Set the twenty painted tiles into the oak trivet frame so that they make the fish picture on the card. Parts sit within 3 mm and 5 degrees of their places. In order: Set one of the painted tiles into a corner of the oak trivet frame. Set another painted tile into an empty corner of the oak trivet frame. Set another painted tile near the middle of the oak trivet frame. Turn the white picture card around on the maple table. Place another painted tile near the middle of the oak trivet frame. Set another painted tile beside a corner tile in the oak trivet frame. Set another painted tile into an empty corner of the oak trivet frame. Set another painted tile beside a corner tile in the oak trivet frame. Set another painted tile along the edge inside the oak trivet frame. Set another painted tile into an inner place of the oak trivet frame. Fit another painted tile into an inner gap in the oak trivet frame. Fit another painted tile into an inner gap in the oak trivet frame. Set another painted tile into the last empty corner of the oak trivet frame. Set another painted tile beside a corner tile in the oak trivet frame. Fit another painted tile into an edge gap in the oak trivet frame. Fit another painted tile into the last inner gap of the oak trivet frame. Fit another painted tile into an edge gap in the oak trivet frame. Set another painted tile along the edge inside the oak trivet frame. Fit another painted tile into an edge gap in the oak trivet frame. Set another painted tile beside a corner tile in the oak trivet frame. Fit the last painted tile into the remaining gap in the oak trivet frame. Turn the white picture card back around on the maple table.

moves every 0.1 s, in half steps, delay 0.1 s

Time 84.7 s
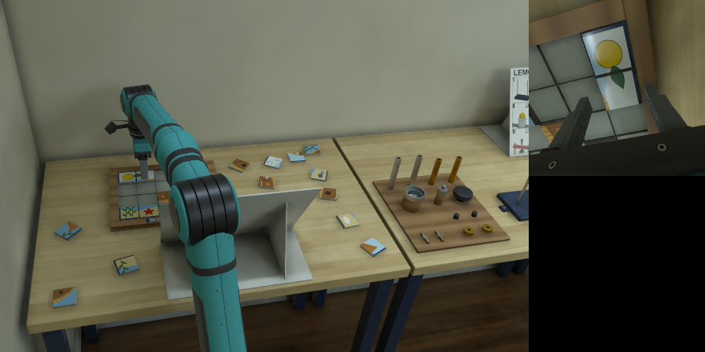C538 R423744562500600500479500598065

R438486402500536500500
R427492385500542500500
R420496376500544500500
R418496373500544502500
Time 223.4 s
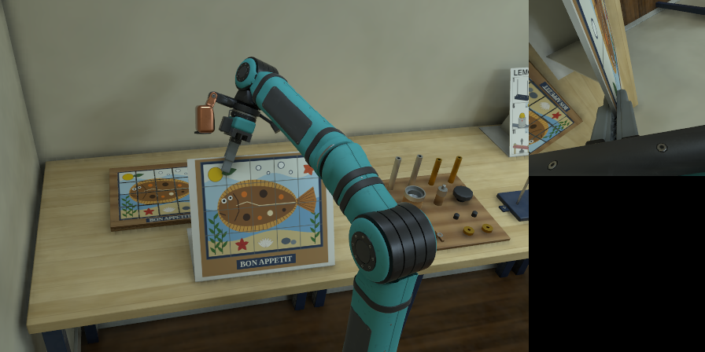C538 R486695503472580446520450416003

R500500498499500504540
R500500498499500504540
R500498498499500504539
hold
hold
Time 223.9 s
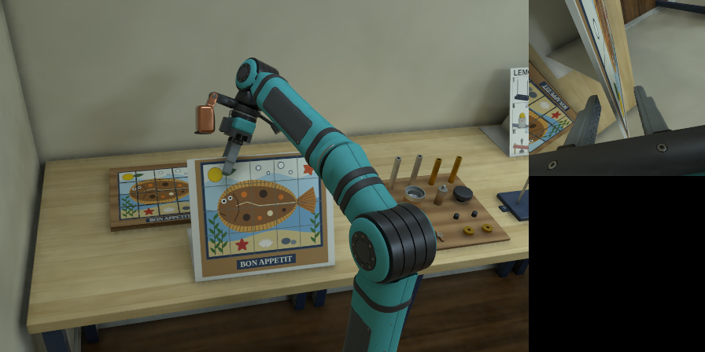C538 R485696503471579446520450416049

R502498499
hold
R504496501503500497500
R505492503507500496500
R511482515517502490500
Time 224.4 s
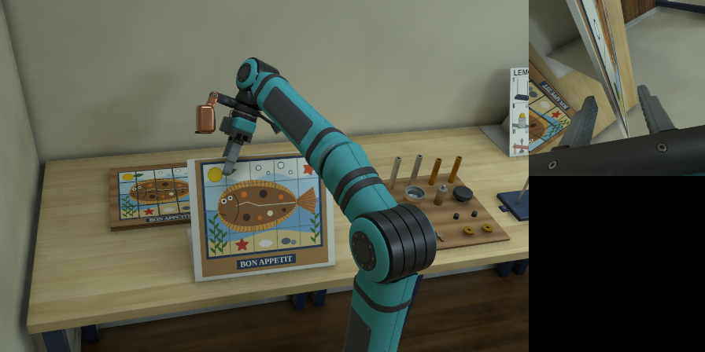C538 R486696503472580446520450416050

R517472524528504484500
R520462529538506478500
R519460528543508476500
R515456523547508473500
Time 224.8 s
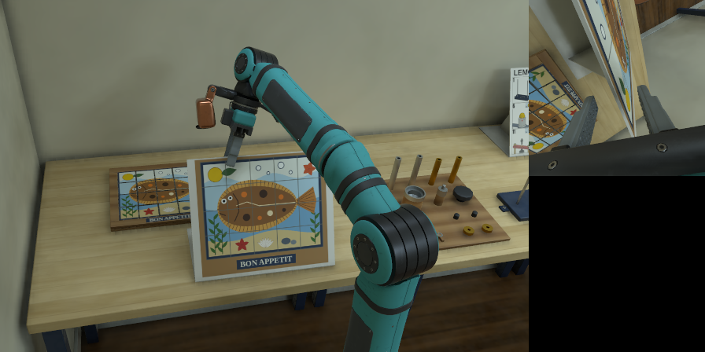C538 R488691508479590461514463408050

R513456520548508472500
R511458515545508472500
R509460513542508475500
R508468508531506482500
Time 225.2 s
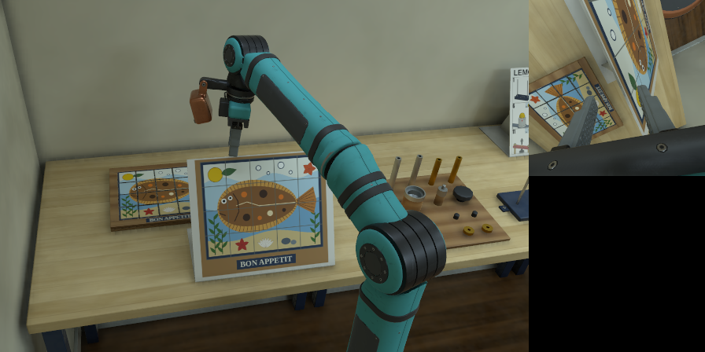C538 R490684511493599487505488401050

R506478502520504489500
hold
R502494500504500498500
hold
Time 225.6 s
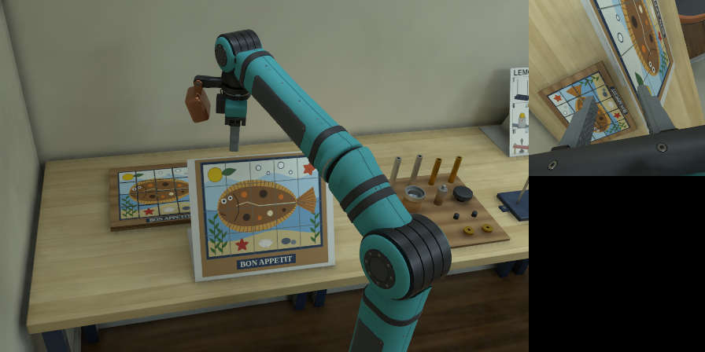C538 R491681512500600499502499400050

R502498498
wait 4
R504496498
hold
hold
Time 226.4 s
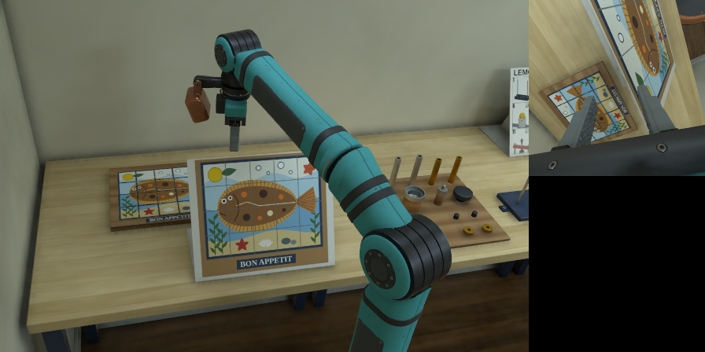C538 R491681512500600499502499400050

hold
hold
hold
hold
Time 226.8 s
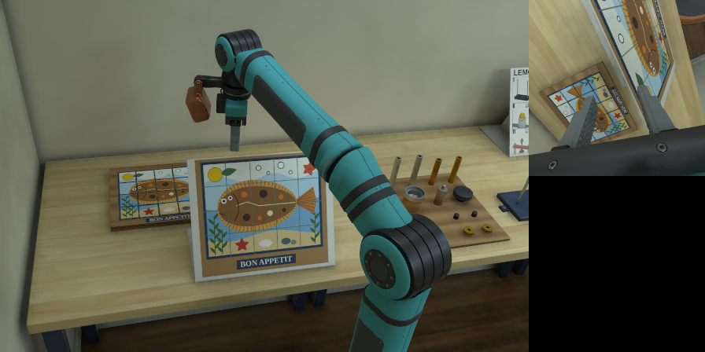C538 R491681512500600499502499400050

hold
hold
hold
hold
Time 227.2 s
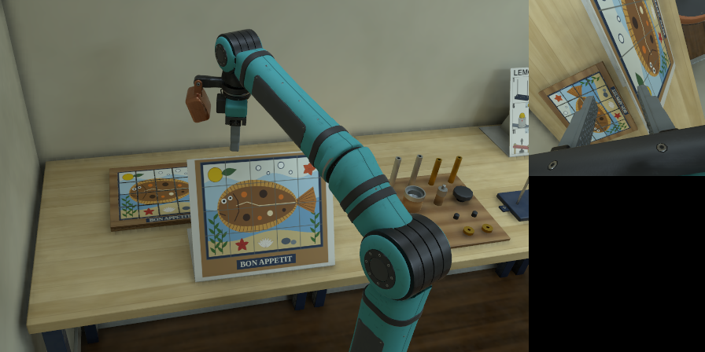C538 R491681512500600499502499400050

done
